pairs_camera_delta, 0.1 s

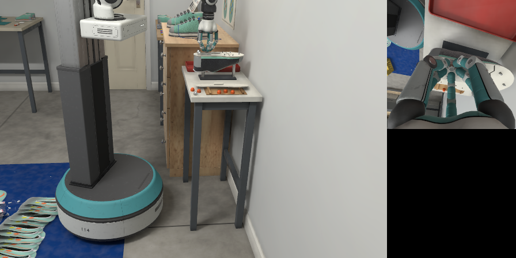R 70 -430 1833, -3 90 43, 84 26 -47, 20, tips 0 -18 147, 17 -5 146, 10 14 147, -11 14 147, -17 -6 147. Camera 1379, 3 -90 -43

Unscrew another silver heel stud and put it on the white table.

position x=+1 y=+0 z=+0 rotation rx=-0.9 ry=+23.0 rz=+11.1 grip=-1 thumb thumb_x=+0 thumb_y=+0 thumb_z=-1 index index_x=+0 index_y=+0 index_z=+0 middle middle_x=+0 middle_y=+0 middle_z=+0 ring ring_x=+0 ring_y=+0 ring_z=+0 little little_x=+0 little_y=+0 little_z=+0
